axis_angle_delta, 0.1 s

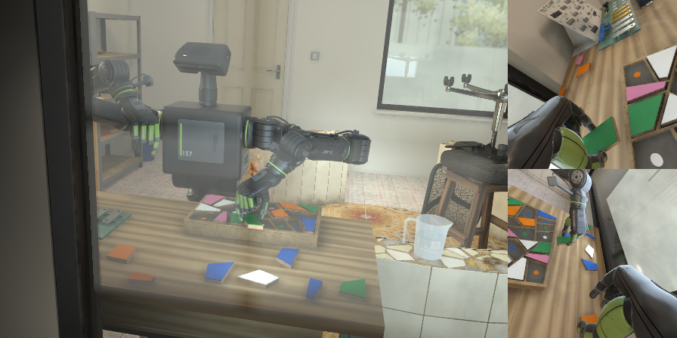R 456 -46 243, 1 0 -100, 45 89 0, 24, tips 16 20 125, 15 73 126, 7 43 74, -10 41 66, -22 39 59. L 462 248 86, 1 -1 -100, -46 89 -1, 20, tips 15 -22 124, 15 -69 125, 7 -45 63, -10 -41 56, -22 -41 51. Base. Camera 1626 455 559, -95 -17 -28, -19 98 5

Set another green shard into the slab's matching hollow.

right position: 0.0 0.0 0.0; gripper: 2.3; thumb: 0.0 0.0 0.0; index: 0.0 -0.1 0.0; middle: 0.0 0.0 0.0; ring: 0.0 0.0 0.0; little: 0.0 0.0 0.1
left position: -4.4 3.9 -0.2; rotation: 0.02 0.27 -0.96 1.6; gripper: 0.5; thumb: 0.1 -1.1 -0.2; index: 0.2 1.1 -0.2; middle: 0.0 0.0 0.0; ring: 0.0 -0.2 -0.1; little: 0.1 0.1 0.1
base: 0.0 0.0 0.0
